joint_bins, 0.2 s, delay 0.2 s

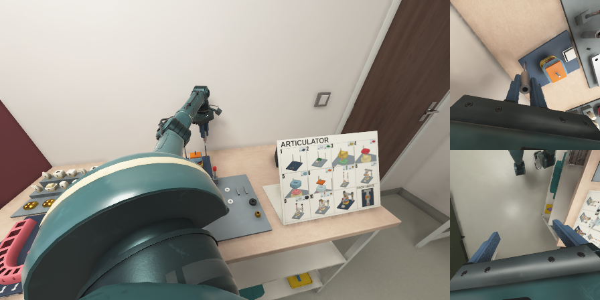R joints 137 37 -105 100 -51 98 -119, 389 -148 372, 0 0 -100, 0 100 0, 110. L joints 60 72 -20 36 51 -105 69, 339 745 160, 0 0 -100, -90 -43 0, 19. Torso joints 424. Base. Head 60 32. Camera 74 77 513, 42 73 -53, 86 -50 0

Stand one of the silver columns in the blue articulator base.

128 128 128 128 128 128 128 255 124 128 129 128 130 130 130 21 128 128 128 128 128 128
